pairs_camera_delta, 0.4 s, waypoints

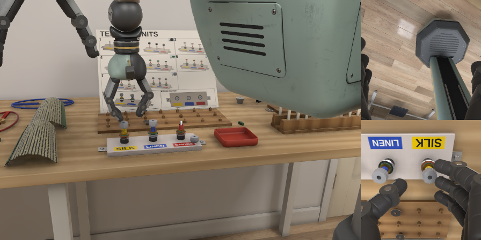R -130 -21 813, -2 94 33, -96 8 -28, 35, tips 0 -27 145, 23 25 147, 0 26 147, -23 25 146. L -211 -108 507, -2 94 34, 81 -18 56, 126, tips 0 76 145, 23 -74 147, 0 -74 147, -23 -74 147. Base. Camera 356, 2 -94 -34

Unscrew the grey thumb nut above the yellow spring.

R: position x=-14 y=+0 z=+0 rotation rx=-0.4 ry=+6.9 rz=+2.9 grip=+1 thumb thumb_x=+0 thumb_y=-1 thumb_z=+0 index index_x=+0 index_y=+0 index_z=+0 middle middle_x=+0 middle_y=+0 middle_z=+0 ring ring_x=+0 ring_y=+0 ring_z=+1 | L: position x=+1 y=+0 z=+1 | base forward=+0 left=+0 turn_left=+0.0
